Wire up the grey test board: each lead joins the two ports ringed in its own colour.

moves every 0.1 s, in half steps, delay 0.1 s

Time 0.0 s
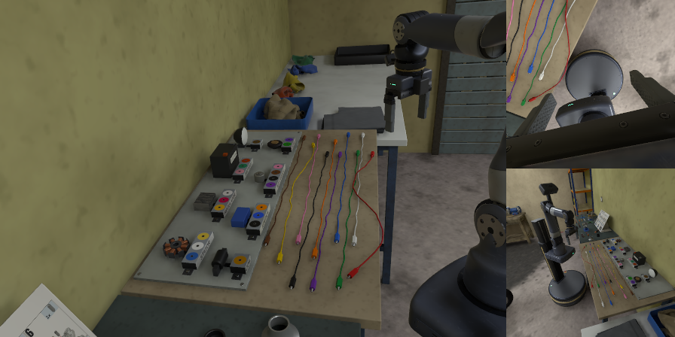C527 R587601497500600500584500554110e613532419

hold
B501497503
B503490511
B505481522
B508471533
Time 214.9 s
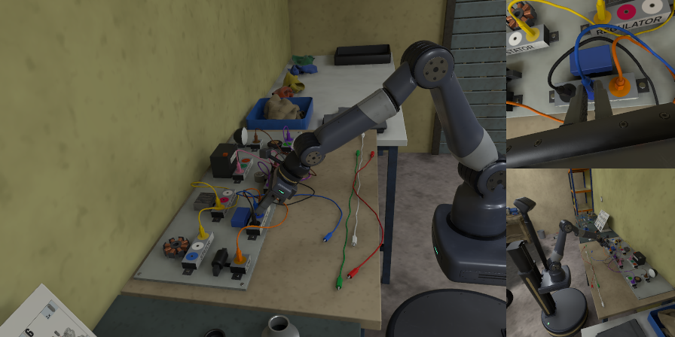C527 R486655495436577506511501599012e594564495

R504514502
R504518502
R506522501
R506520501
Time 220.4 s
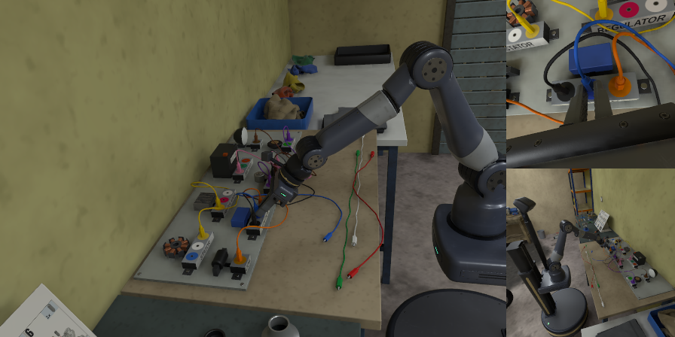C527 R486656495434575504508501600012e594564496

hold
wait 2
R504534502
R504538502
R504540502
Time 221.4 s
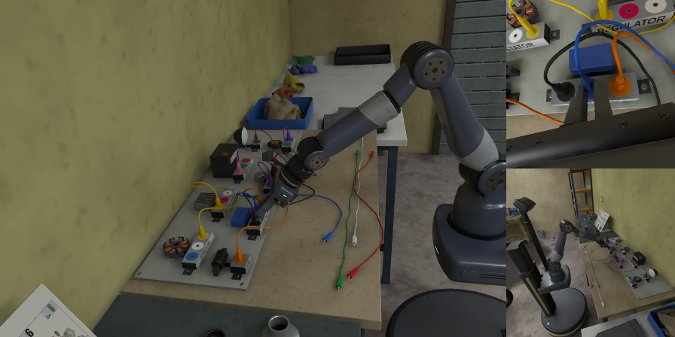C527 R486656495433575504508501600012e594564496

R504502502
R504486502
R504474502
R504464502
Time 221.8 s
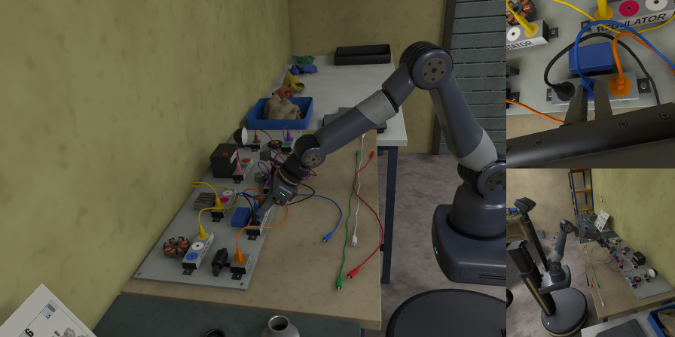C527 R486654495436577504508501600012e595564496

R504478502
hold
hold
hold
R497510500499498493500
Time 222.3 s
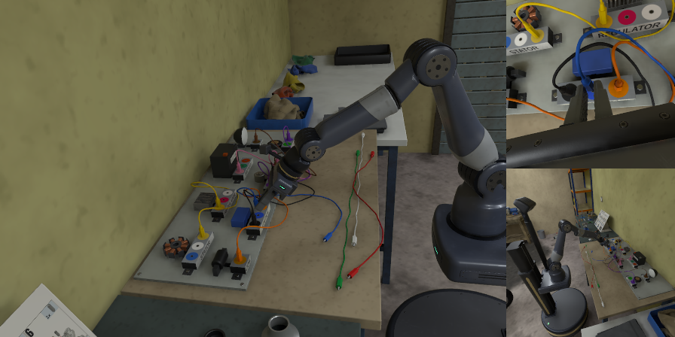C527 R487651495436577504508501600012e596563496

R494518499500496487500
R496518501500498490500
R500512500500500497500
R501510502
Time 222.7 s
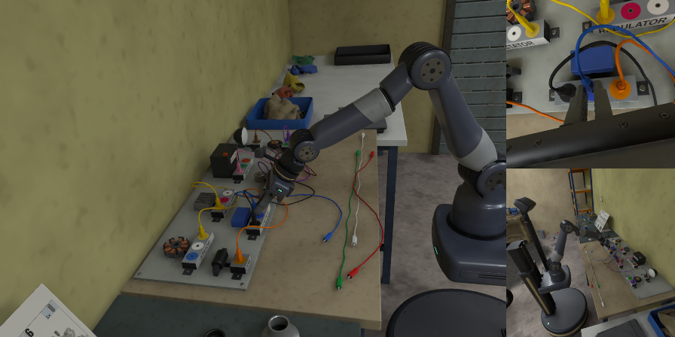C527 R486655495441581503507501600012e593565496

R503508500
R507508502
R511510501
R508512501
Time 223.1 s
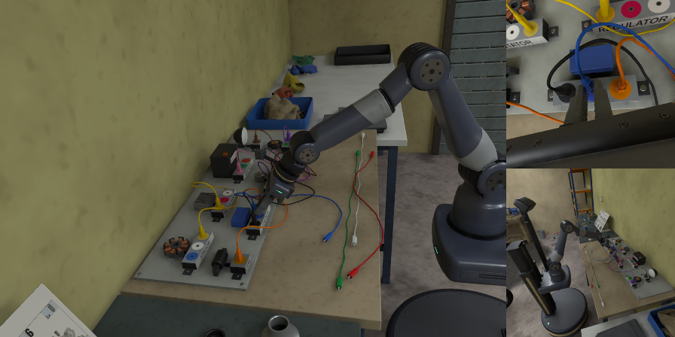C527 R486656495441580503506501600012e593565496

R507512499
R507518499
R506522501
R506522501
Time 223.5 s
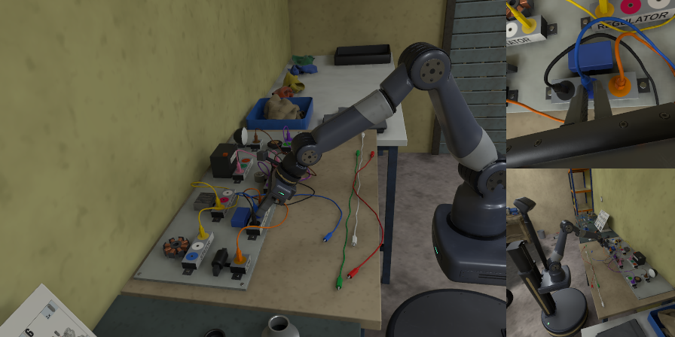C527 R487656495440580504507501600011e593565496

hold
hold
R506510501
R506498501
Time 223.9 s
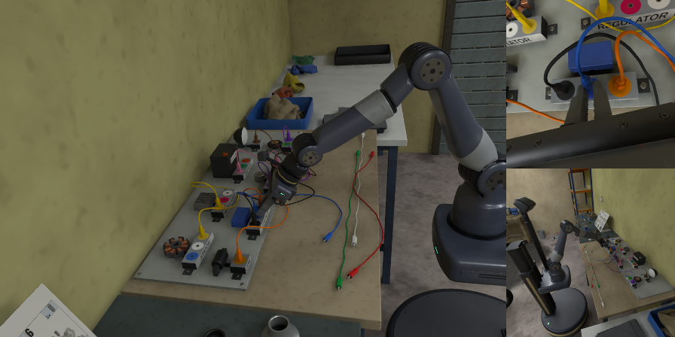C527 R487656495439579504507500600011e593565496

R506496501
hold
hold
R503498500500500500509
R503500500
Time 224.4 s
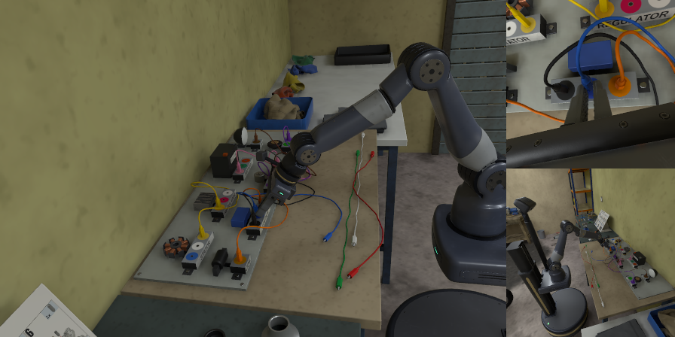C527 R487656495441581504507500600011e593565496

hold
hold
R503498500
R503496500
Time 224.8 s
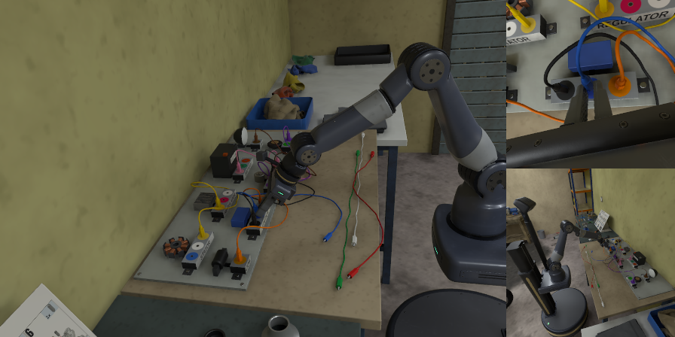C527 R487656495441580504507500600011e593565496

R502494499
R502490499
hold
R500492500498500501509
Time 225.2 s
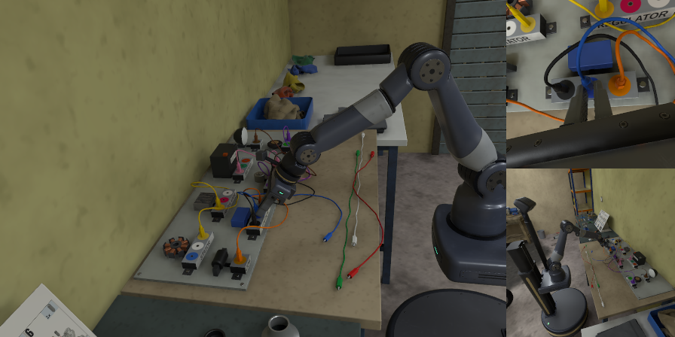C527 R487656495441581504507500600012e593565496

hold
hold
hold
hold
R503498500500500500510
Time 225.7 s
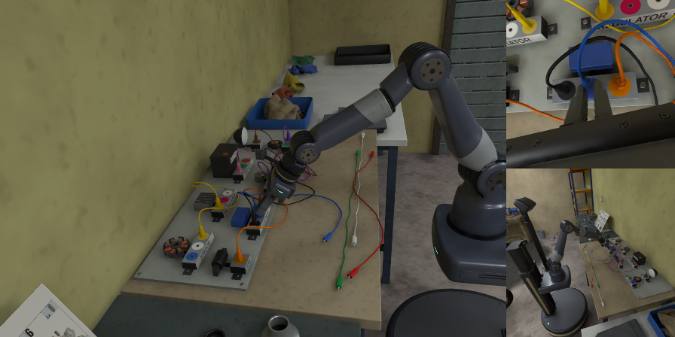C527 R487655495441581503507501600012e593565496

R502498499500500500506
R500488500
R498476501
R500468503
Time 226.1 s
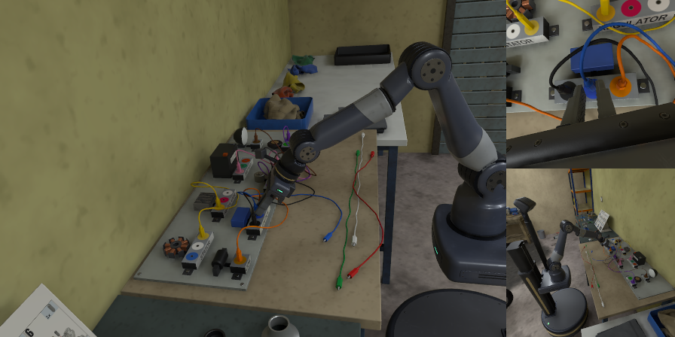C527 R486653495441581504507501600018e594564496

R498468504
R493476503
R488486502
R491496502
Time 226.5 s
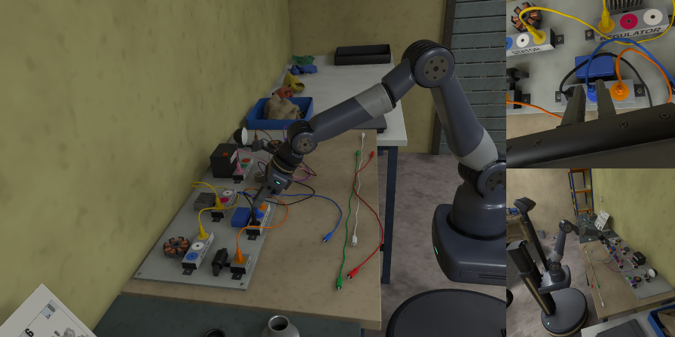C527 R484648495441581503507501600018e595564496

hold
hold
R504498502500500500482
hold
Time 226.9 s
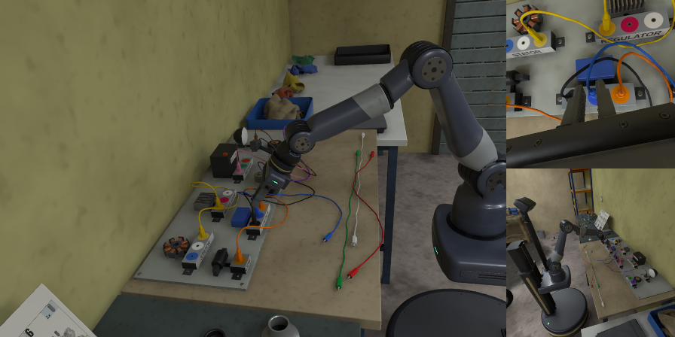C527 R484648495441581504507501600014e594564496

hold
hold
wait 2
R503502500
R504506499
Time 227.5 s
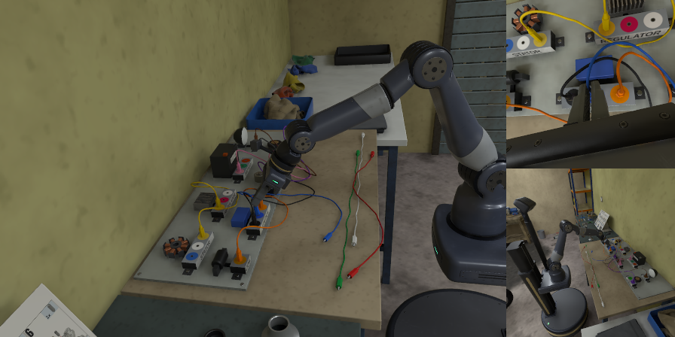C527 R484648495441581504507501600005e595564496

R506512501
R506518501
R504524502
R506530501
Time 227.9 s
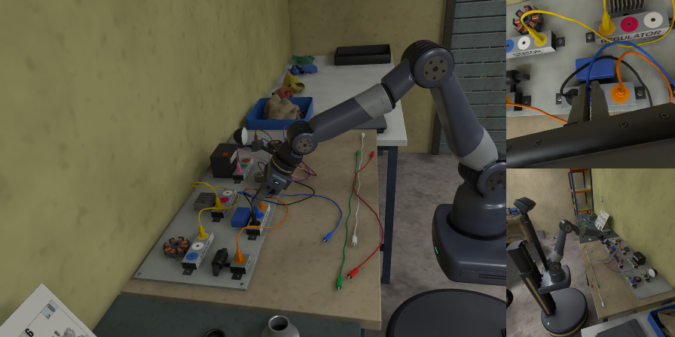C527 R484648495440580504507501600005e595564496

R506536501
R504538502
R501536502
R501536502
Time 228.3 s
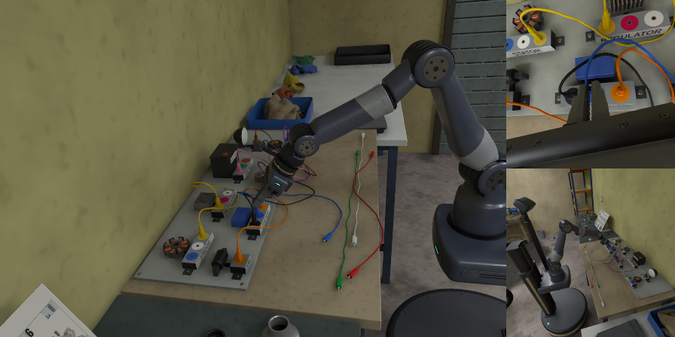C527 R485649495439579504507501600006e595564496

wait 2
R501538502
R502542503
R504546502
R504548502
R501548502
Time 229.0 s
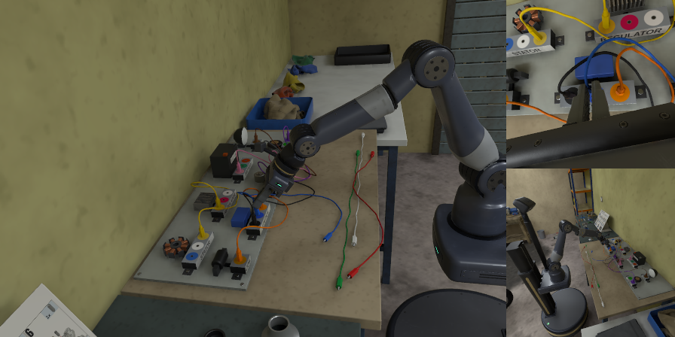C527 R485650495438578504507501600007e595564496

hold
hold
R503522500
R504502499500500490510
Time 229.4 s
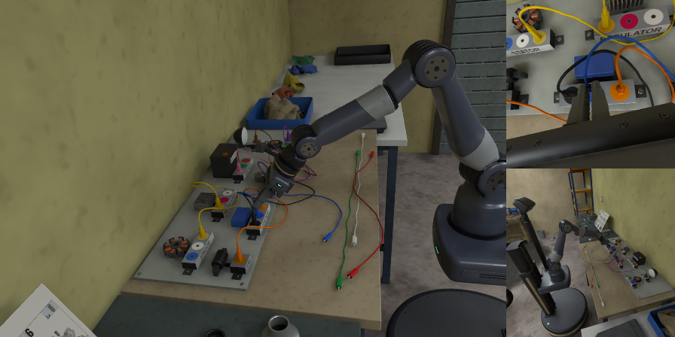C527 R485650495438579504507501600007e595564496

R502498499501500494509
R498496501
hold
hold
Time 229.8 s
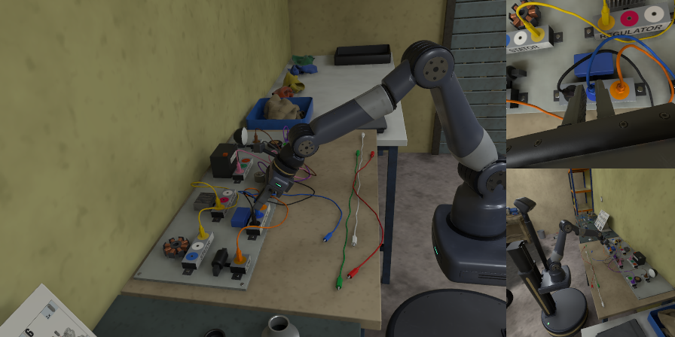C527 R485650495441581504507500600016e595564496

R498494501
R493490501
R490492500
R488496502
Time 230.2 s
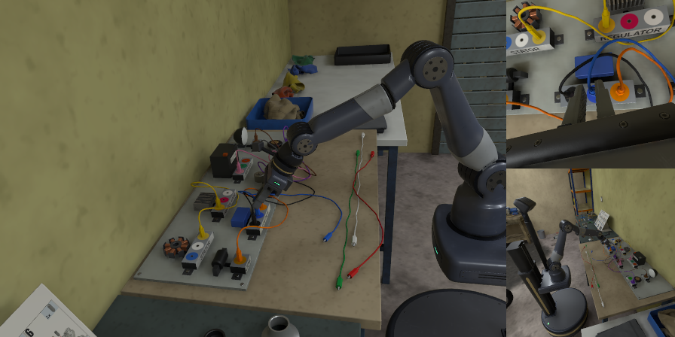C527 R484649495441581504507500600016e594564496

hold
hold
hold
R501498502500500500484
hold
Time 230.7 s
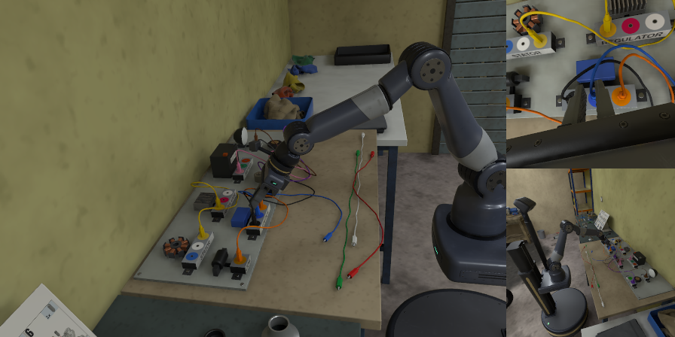C527 R483648495441581504507500600016e594565496

hold
R503500500
hold
hold
hold
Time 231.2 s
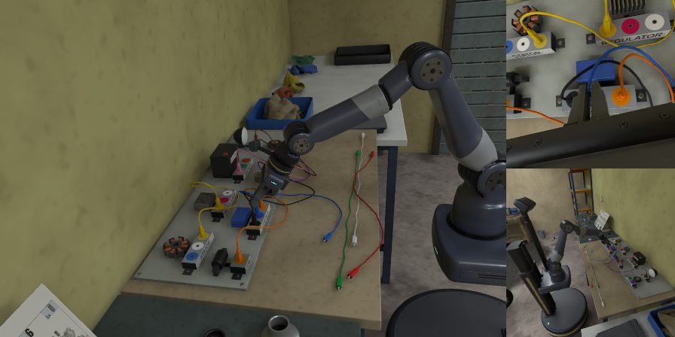C527 R483648495441581504507500600005e594565496

R506500501
R508500501
R508500501
hold
hold
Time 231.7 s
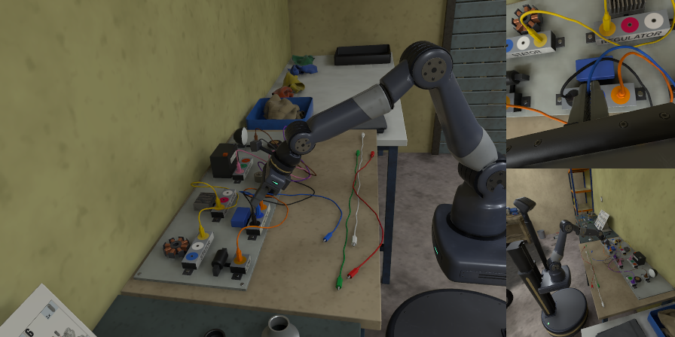C527 R484648495441581504507500600005e594564496

R501500502
R498500501499500498511
hold
hold
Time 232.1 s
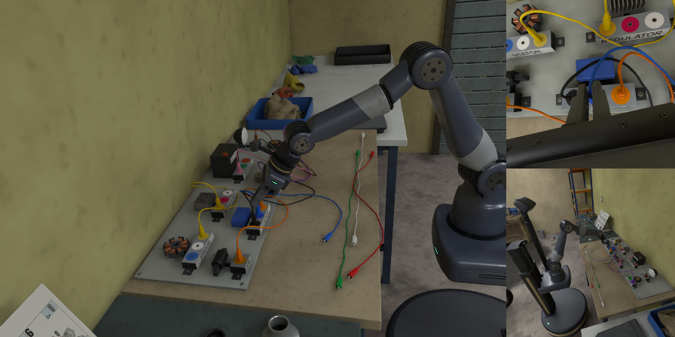C527 R483649495441581504507501600015e594564496

hold
hold
R504500502
R507504502
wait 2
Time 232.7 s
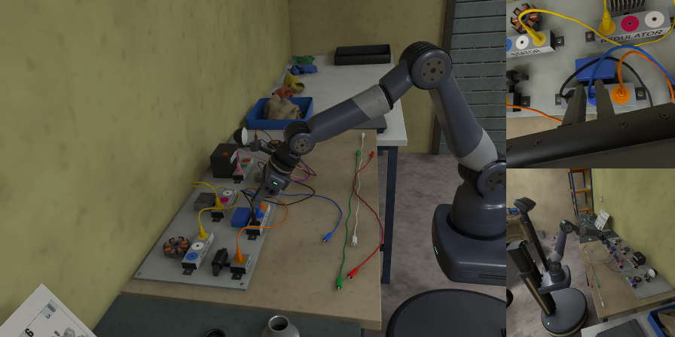C527 R484649495442581504507501600015e594564496

R503498500
R503498500500500500484
hold
hold
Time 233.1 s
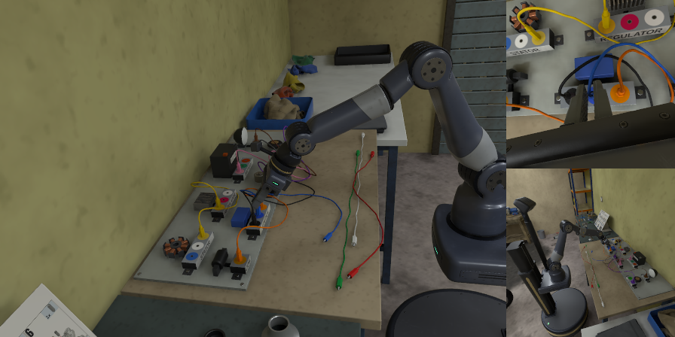C527 R484649495442581504507500600011e594564496

hold
hold
hold
hold
R503500500500500500510
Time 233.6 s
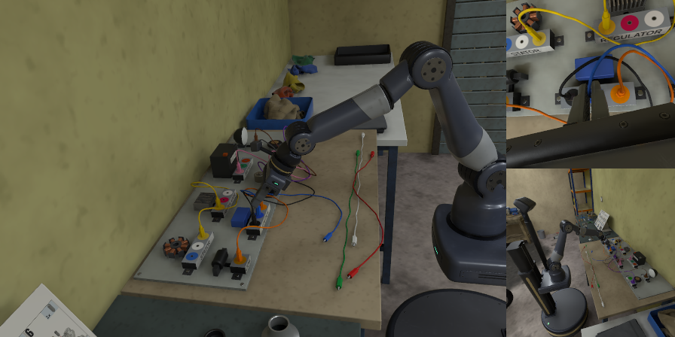C527 R484649495441581504507501600006e594564496

hold
hold
hold
R503498500
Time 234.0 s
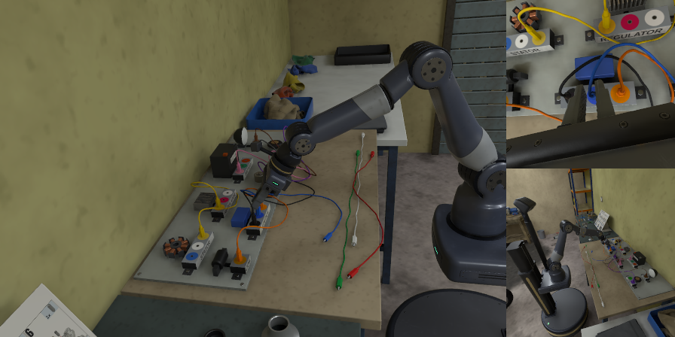C527 R484649495441581504507500600016e594564496

R506500501
R508500501
hold
hold
R501498502500500500484
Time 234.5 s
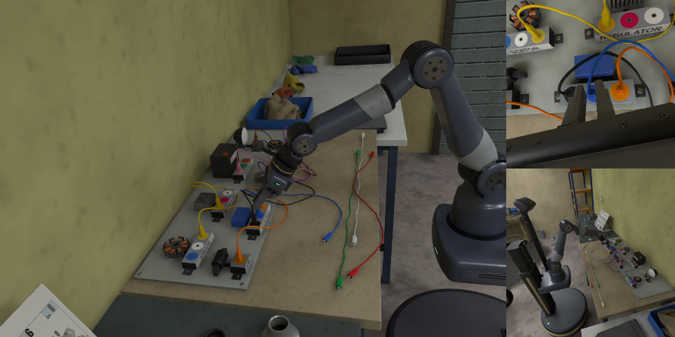C527 R485649495441581504507500600016e595564496

hold
hold
hold
hold
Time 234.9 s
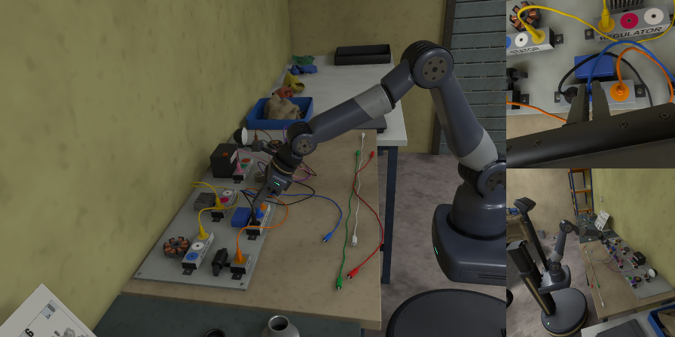C527 R485649495441581504507500600007e595564496

hold
R501504502
R500508500
R500514500
R501520502
R501526502
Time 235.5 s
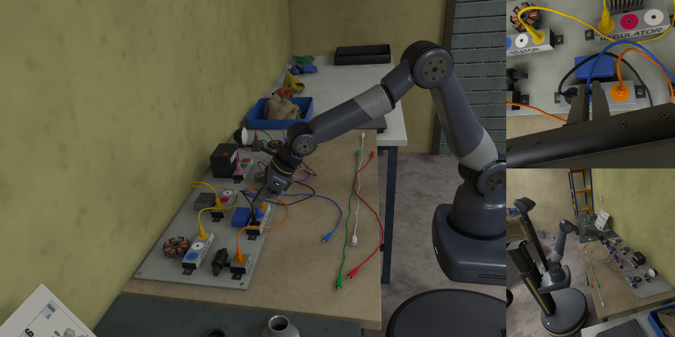C527 R485650495441580504507500600007e594564496

R503528500
R503530500
hold
hold
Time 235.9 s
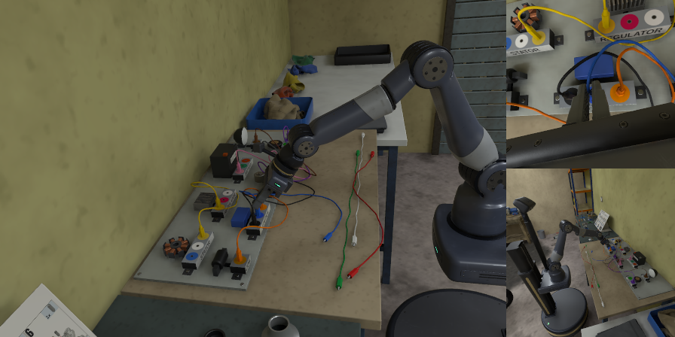C527 R485650495439579504507500600007e594564496

R503514500
R503500500
R503496500
hold
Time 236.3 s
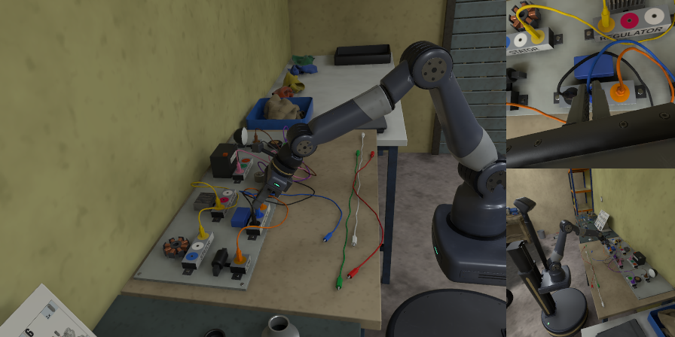C527 R485650495441581504507500600007e594564496

hold
R503496500500500500513
hold
hold
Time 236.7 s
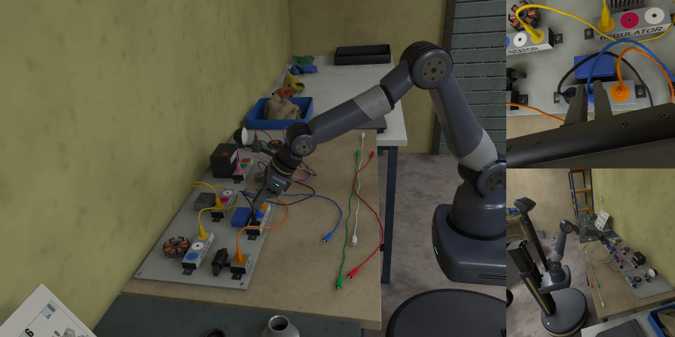C527 R485650495442581504507500600020e594564496

hold
R506492501
R511484501
R518476501497502500500
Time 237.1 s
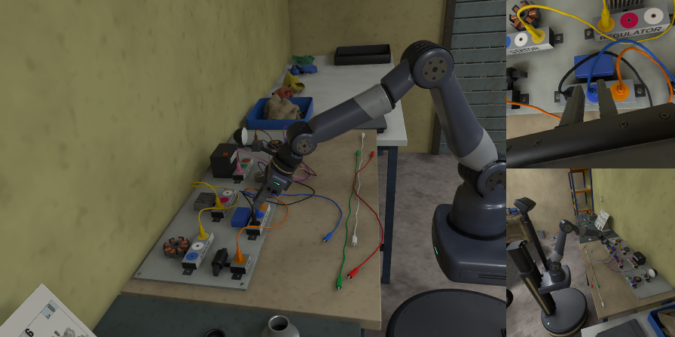C527 R485649495442581504507500600020e595564496

R524472498494504499500
R526472497489512496500
R527472496481520492500
R529474495476524489500
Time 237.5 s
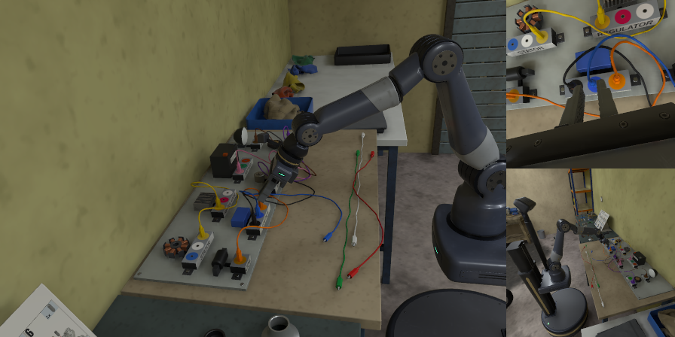C527 R491642494444583502516508598020e601560496

R530476496474526487500
R531480493474526487500
R532484492476526489500
R533486494474526490500
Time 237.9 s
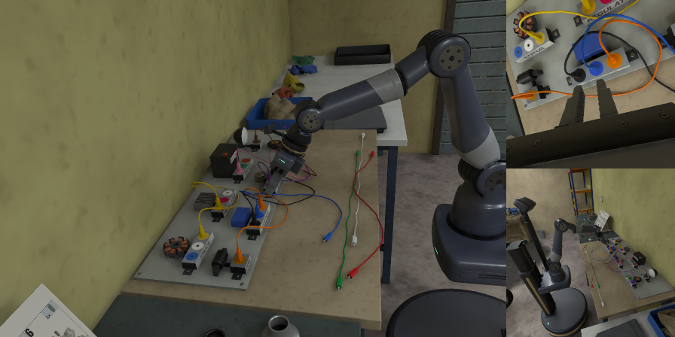C527 R497638493452588496536524590020e605558497

R536488494474526490500
R536490494476526489500
R535494492474526487500
R535498492474526487500
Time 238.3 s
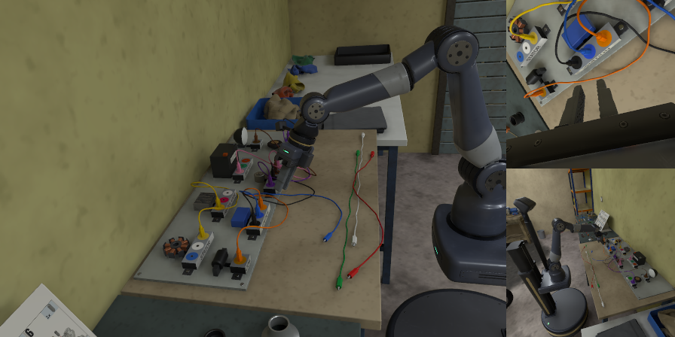C527 R505636491458590488555536575020e609557498

R535500492473526488500
R535498492473526488500
R533500494476526489500
R535502492476526489500
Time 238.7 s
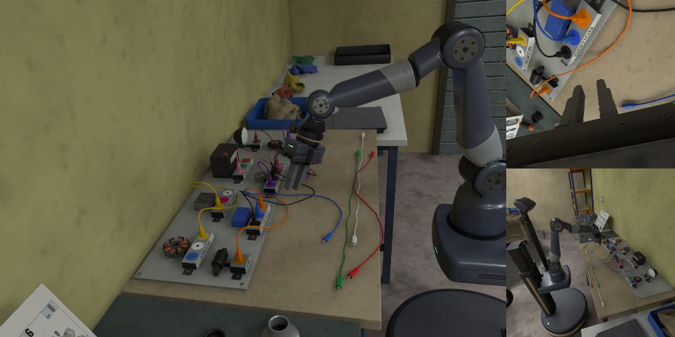C527 R512636489462590478572543554020e613555499

R535502492473526488500
R533500494473526488500
R533500494476526489500
R536502494476526489500
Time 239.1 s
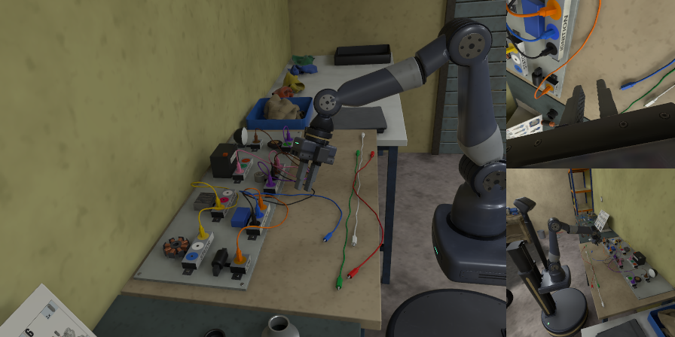C527 R519637488465588468584545530020e618554500

R533504494476526489500
R533504494474526487500
R532508492473526488500
R531510493474526490500
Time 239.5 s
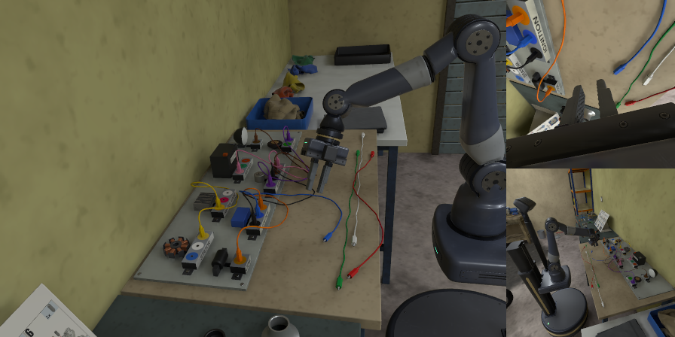C527 R526638486465584458591540503020e622553501

R529512492476526489500
R527516492474526487500
R524520491476526489500
R521522491476526489500
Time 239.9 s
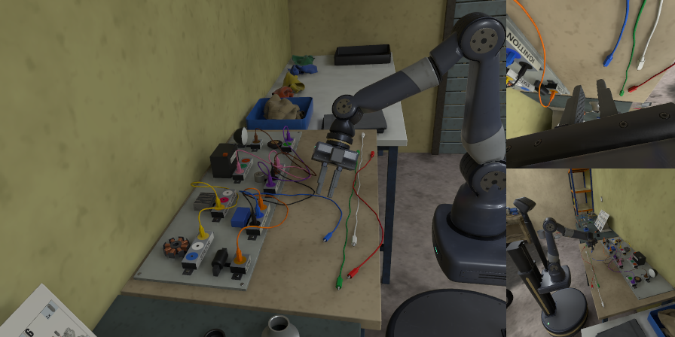C527 R532642484463578450593530478020e625552501

R518524491476526489500
R517528492473526488500
R514528492473526488500
R511530491476526489500
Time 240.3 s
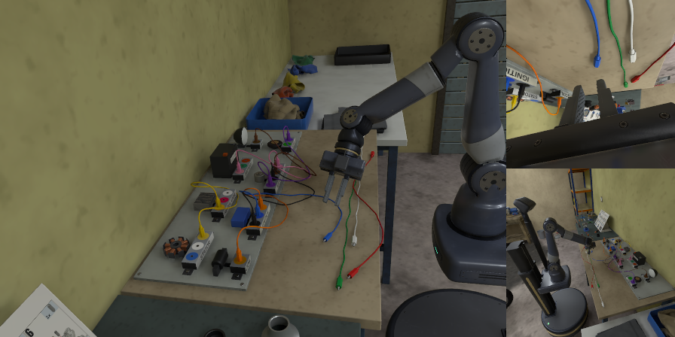C527 R535648482459571443588516455020e623552502

R508530491476526489500
R507530492480522491500
R507528492484516493500
R505522493491510495500
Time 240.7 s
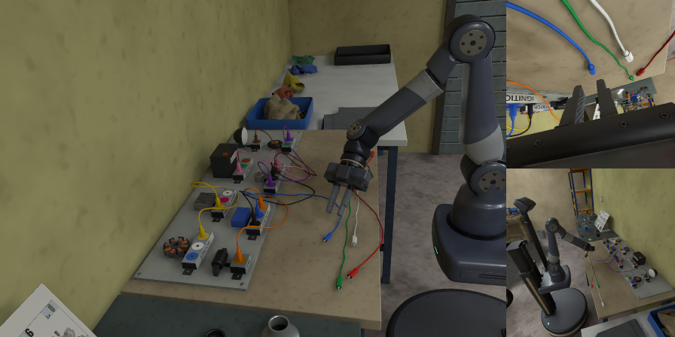C527 R537654480454565440580501440020e619554503

hold
hold
hold
R495504491
R488508482500500503500
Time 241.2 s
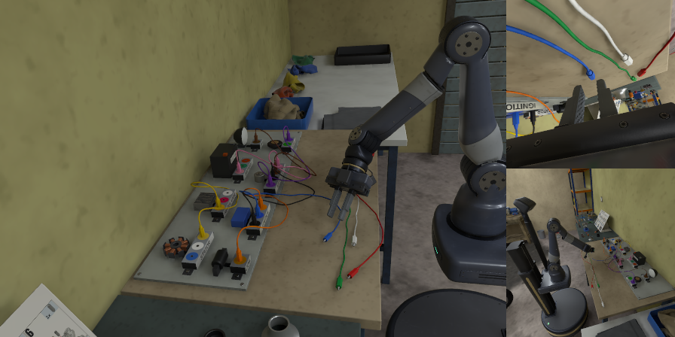C527 R537656479453565440579500439020e618554503

R483510478
R481512477498500501500
R481514477498500501500
R483518478
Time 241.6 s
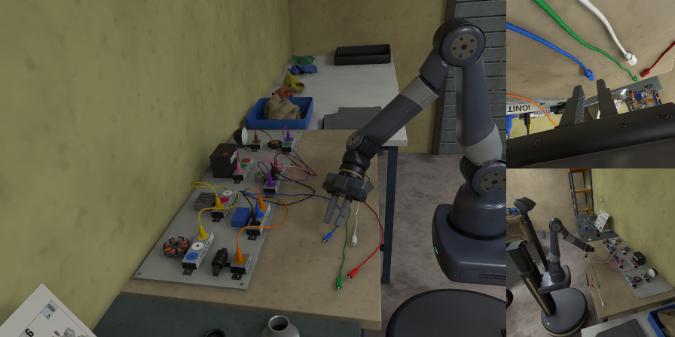C527 R533658474453564439579500439020e612556502

R489520483
R494522489
R498514497
hold
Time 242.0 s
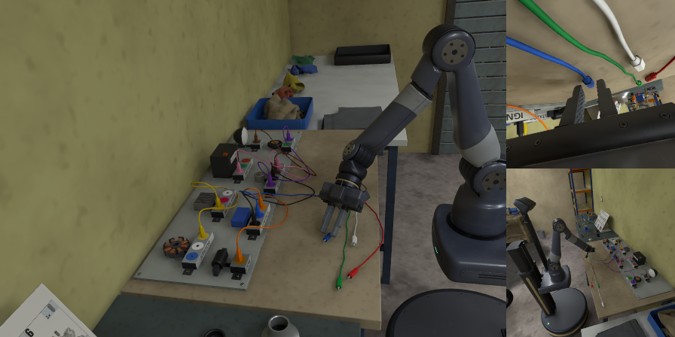C527 R530663471453564439579500439020e607557502

hold
R503500500498500501479
hold
hold
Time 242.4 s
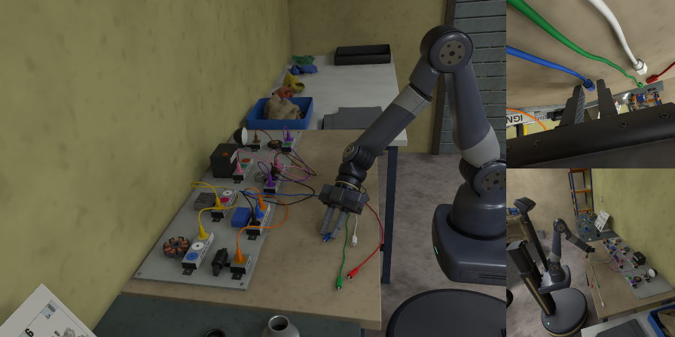C527 R530663471452563439579500439013e607558502

R501498502
hold
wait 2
R500484500503498500500
R496466498504496502500
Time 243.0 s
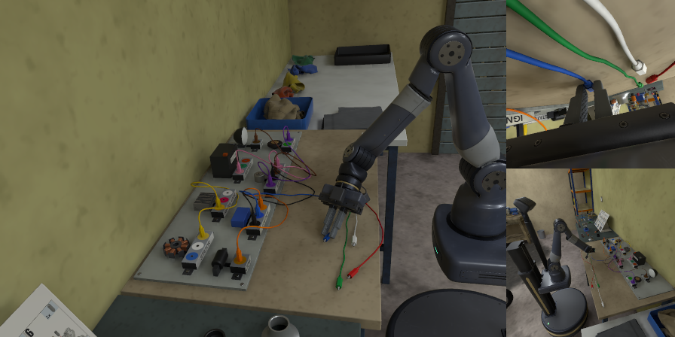C527 R530663471452563439579500439012e608557501

R495452497508492504500
R492446496516484507500
R489444496522478511500
R483442495524476511500
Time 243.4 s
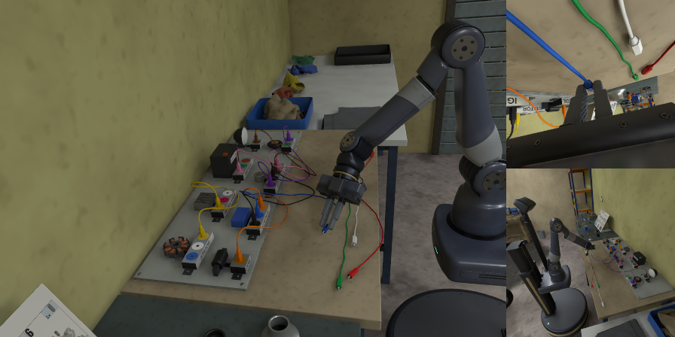C527 R529653470455567441584509447012e616554500

R478446489524476511500
R475448484526474513500
R468454479526474513500
R461462477526474513500
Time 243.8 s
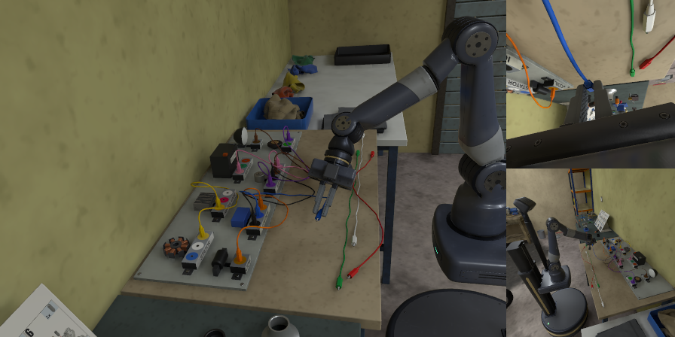C527 R524641467460574446591526467012e619553498

R458472473526474513500
R455478469526474513500
R452486469526474513500
R450490473526476513500
